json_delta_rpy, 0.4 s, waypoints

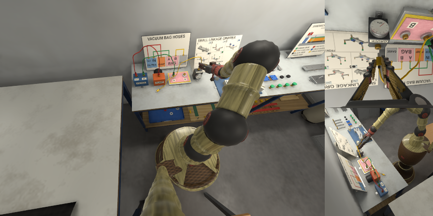R 650 -371 163, 85 1 -53, -1 100 1, 16. Camera 34 169 866, 40 -12 -91, -28 -96 0

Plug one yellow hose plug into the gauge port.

{"arm": {"position": {"x": 1.4, "y": 1.4, "z": -0.2}, "grip": 0.00}}
